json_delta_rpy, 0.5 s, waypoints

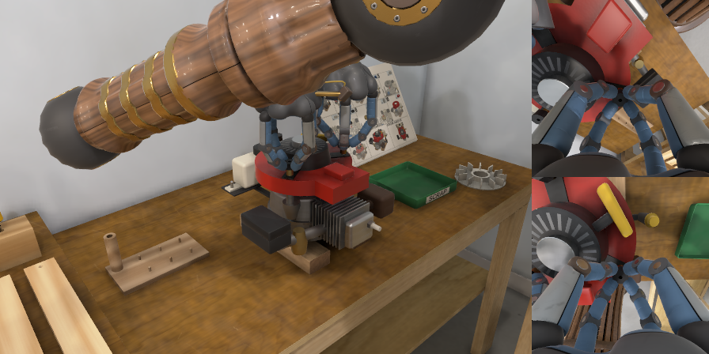R 582 -93 982, 0 0 -100, -61 -79 0, 20, tips 0 -20 177, 20 0 177, 0 20 177, -19 0 177. L 555 69 983, 0 0 -100, -99 -13 0, 20, tips 0 19 177, 20 0 177, -1 -20 177, -19 1 176. Base. Camera -173 508 1373, 79 -41 -45, -48 -88 -4

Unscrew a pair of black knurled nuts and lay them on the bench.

{"right": {"position": {"x": 0.0, "y": -0.6, "z": 10.0}, "rotation": {"roll": -0.2, "pitch": -0.3, "yaw": -21.0}, "grip": 0.12, "thumb": {"thumb_x": 0.0, "thumb_y": -2.8, "thumb_z": 0.4}, "index": {"index_x": 1.5, "index_y": -0.2, "index_z": 0.4}, "middle": {"middle_x": 0.4, "middle_y": 2.6, "middle_z": 0.5}, "ring": {"ring_x": -1.6, "ring_y": -0.1, "ring_z": 0.4}}, "left": {"position": {"x": -0.1, "y": -0.8, "z": 9.4}, "rotation": {"roll": 0.2, "pitch": 0.1, "yaw": -20.9}, "grip": 0.12, "thumb": {"thumb_x": 0.0, "thumb_y": 2.8, "thumb_z": -0.1}, "index": {"index_x": 2.5, "index_y": -0.4, "index_z": -0.2}, "middle": {"middle_x": 0.2, "middle_y": -1.6, "middle_z": -0.1}, "ring": {"ring_x": -2.7, "ring_y": 0.0, "ring_z": 0.2}}, "base": {"forward": 0.2, "left": 0.0, "turn_left": 0.0}}
